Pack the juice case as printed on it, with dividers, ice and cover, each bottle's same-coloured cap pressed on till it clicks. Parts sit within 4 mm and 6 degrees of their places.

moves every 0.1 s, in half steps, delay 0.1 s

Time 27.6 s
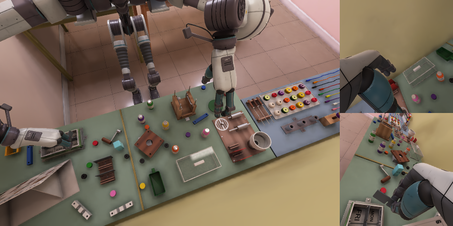C565 R386665290500600498600500499000t522550652i530567654m506567654e292606375 L540619320500600500474500597119t522514652i530370654m506370654e603615423

R464518522503462500500
R467524522501464502500
R476532518501472502500
R483536510501482502500
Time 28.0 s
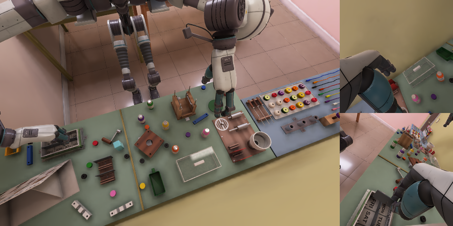C565 R379669295500600498597500526000t522550652i530567654m506567654e291608375 L540618320500600500474500597119t522514652i530370654m506370654e603615423

R491526504501490502500
hold
hold
hold
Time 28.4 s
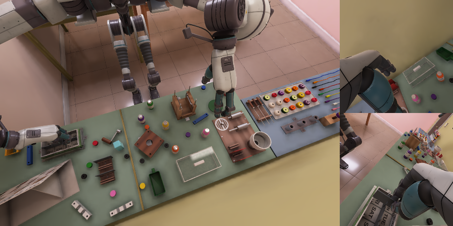C565 R377673296500600499595500532000t522550652i530567654m506567654e292609375 L540619320500600500474500597119t522514652i530370654m506370654e603615423

R500510497502496493500
R501518492502492486500
R501516492
hold
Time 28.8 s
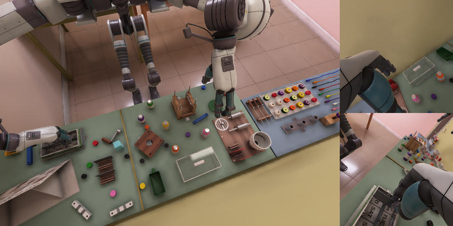C565 R377675295506600500593494535000t522550652i530567654m506567654e293610374 L540618320500600500474500597119t522514652i530370654m506370654e603615423

R500498500499500498500
hold
R500500500
R500502500
